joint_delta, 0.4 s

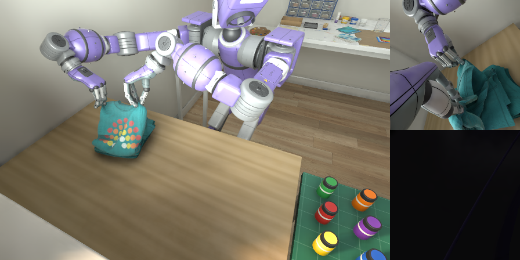R joints 123 42 -65 53 115 -106 -92, 585 -266 937, 9 6 -99, -35 94 3, 0, tips 13 46 124, 23 56 127, 3 44 123, -13 46 122. L joints 124 12 -70 103 59 -80 29, 524 -121 968, 25 6 -97, -58 81 -10, 0, tips 16 -36 125, 22 -50 126, 9 -51 127, -13 -47 122. Torso joints 284. Base. Camera 897 420 1404, -58 -45 -67, -61 79 -1

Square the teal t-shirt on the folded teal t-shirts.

R496505502500501495492500t506531483i496474488m501496498 L484509503527450531526500t504461481i496522488m497514492r500500500 B500500500
